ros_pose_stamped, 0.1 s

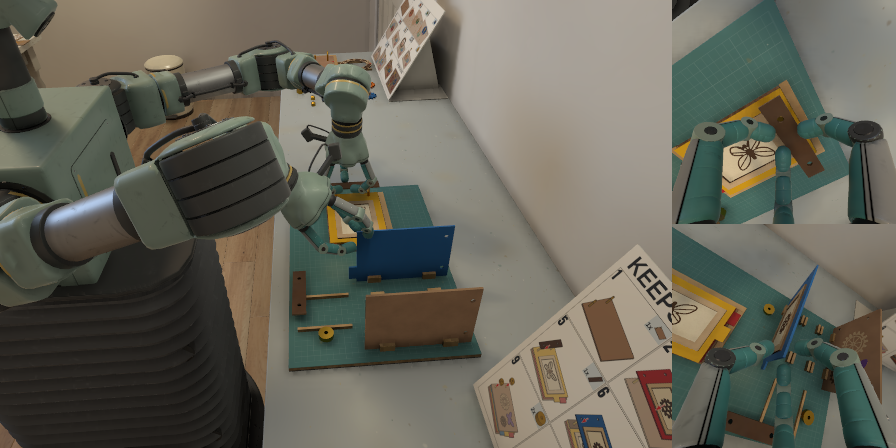R 506 -53 121, 72 0 -69, 0 -100 0, 27, tips 0 -21 146, 19 11 147, -18 10 146. L 508 191 49, -1 11 -99, -1 99 11, 25, tips 0 25 133, 16 -10 132, -16 -10 131. Base. Camera 442 -667 626, 4 79 -62, 100 -7 -2
right_pose: {position: {x: 0.5056, y: -0.0534, z: 0.1214}, orientation: {x: 0.920, y: 0.000, z: 0.392, w: 0.001}}
right_gripper: {position: 0.0270}
right_thumb: {thumb_x: 0.0000, thumb_y: -0.0214, thumb_z: 0.1465}
right_index: {index_x: 0.0190, index_y: 0.0110, index_z: 0.1469}
right_middle: {middle_x: -0.0185, middle_y: 0.0103, middle_z: 0.1465}
left_pose: {position: {x: 0.5081, y: 0.1909, z: 0.0494}, orientation: {x: 0.006, y: -0.998, z: -0.055, w: 0.007}}
left_gripper: {position: 0.0253}
left_thumb: {thumb_x: 0.0000, thumb_y: 0.0246, thumb_z: 0.1326}
left_index: {index_x: 0.0156, index_y: -0.0100, index_z: 0.1317}
left_middle: {middle_x: -0.0158, middle_y: -0.0103, middle_z: 0.1314}
base: {forward: 0.0000, left: 0.0000, turn_left: 0.000}

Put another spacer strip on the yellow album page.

right_pose: {position: {x: 0.5181, y: -0.0541, z: 0.1090}, orientation: {x: 0.920, y: 0.000, z: 0.393, w: 0.001}}
right_gripper: {position: 0.0272}
right_index: {index_x: 0.0189, index_y: 0.0109, index_z: 0.1469}
right_middle: {middle_x: -0.0185, middle_y: 0.0104, middle_z: 0.1464}
left_pose: {position: {x: 0.5078, y: 0.1923, z: 0.0474}, orientation: {x: 0.005, y: -0.998, z: -0.063, w: 0.007}}
left_gripper: {position: 0.0108}
left_thumb: {thumb_x: 0.0000, thumb_y: 0.0206, thumb_z: 0.1306}
left_index: {index_x: 0.0140, index_y: -0.0082, index_z: 0.1302}
left_middle: {middle_x: -0.0144, middle_y: -0.0078, middle_z: 0.1297}
base: {forward: 0.0001, left: -0.0001, turn_left: 0.000}
